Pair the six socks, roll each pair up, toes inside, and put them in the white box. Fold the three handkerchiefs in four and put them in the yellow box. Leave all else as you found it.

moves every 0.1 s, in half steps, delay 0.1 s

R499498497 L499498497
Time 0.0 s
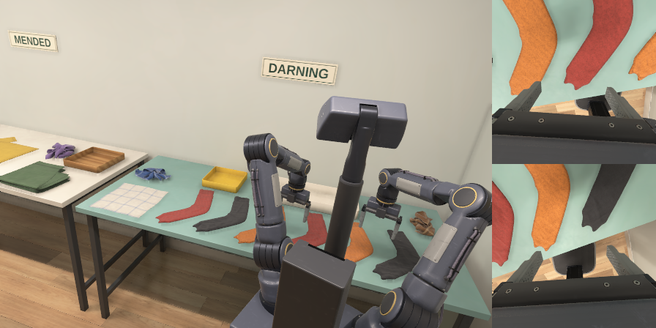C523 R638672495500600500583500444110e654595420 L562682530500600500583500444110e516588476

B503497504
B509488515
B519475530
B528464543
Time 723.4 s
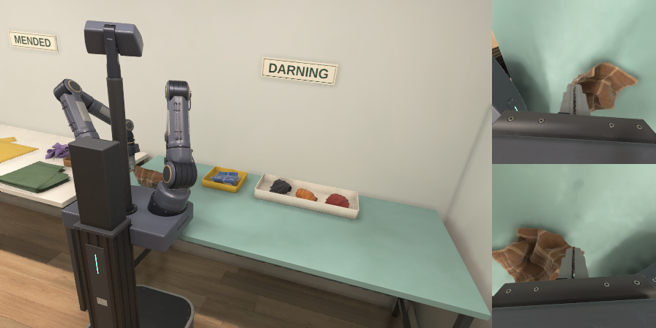C523 R419690614500600500549500413002e433567571 L362686630521595477527518595002e304582602

R509498523 L509500523 B487500500
R509498523 L509500523 B486500500
R510500525 L510498525 B485500500
R510500528 L510498528 B485500500
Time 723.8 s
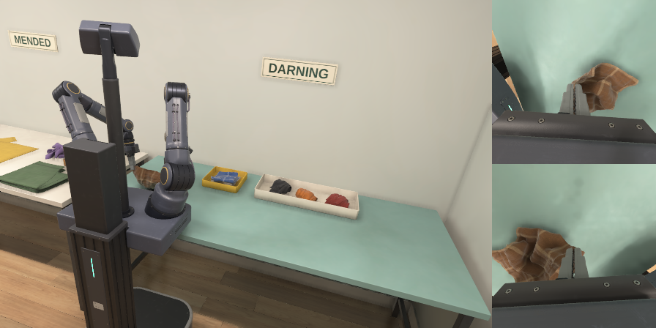C523 R419690614500600500549500413002e432568568 L362687630521595477527518595002e303584601

R510498528 L510498528 B484500500
R512498529 L511498531e502520523 B483500500
R512500529 L511498531 B482500500
R511500531 L511498531 B482500500
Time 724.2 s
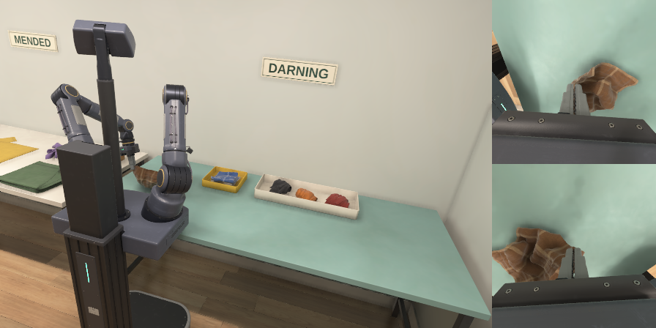C523 R419690614500600500549500413002e431570565 L362686630521595476527518595002e303587599

R509498530 L510498528 B483500500
R511498531 L511500531 B483500500
R512498529 L511500531 B483500500
R512498529 L510498528 B483500500
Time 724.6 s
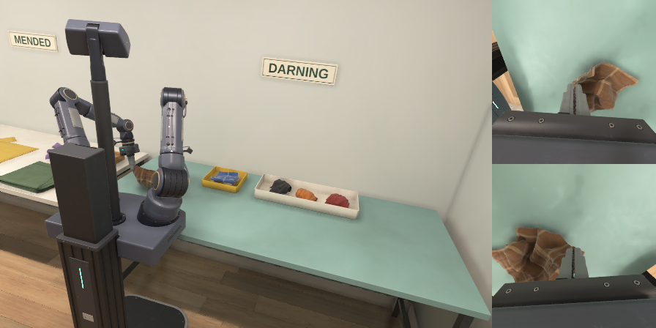C523 R419690613500600500549500413002e430573562 L362687630520595476527518595002e302590596

R509498527 L511496527 B484500500
R510500525 L510498525 B485500500
R510500525 L510500525 B486500500
R509498523 L509498523 B487500500
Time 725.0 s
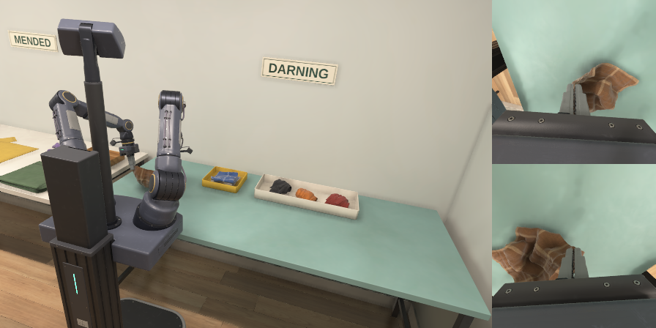C523 R419690613500600500549500413002e429575559 L361686630521595477527518595002e302593593

R507498522 L508498520e505518515 B488500500
R507500519 L505498518 B489500500
R506500516 L506500516 B490500500
R506498513 L506498513 B492500500
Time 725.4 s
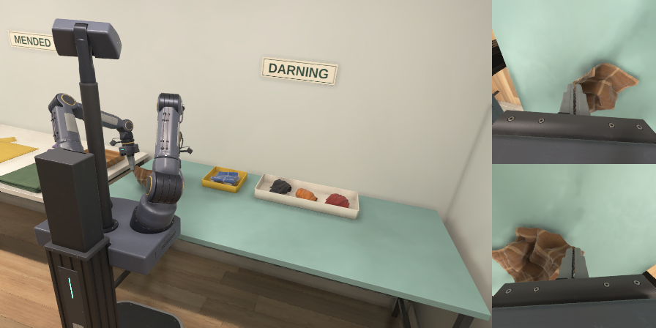C523 R419690613500600500549500413002e428578556 L361687629520595477527518595002e302596591

R503498509 L505498510 B493500500
R503498507 L505498508 B495500500
R503498502 B496500500
L503498499
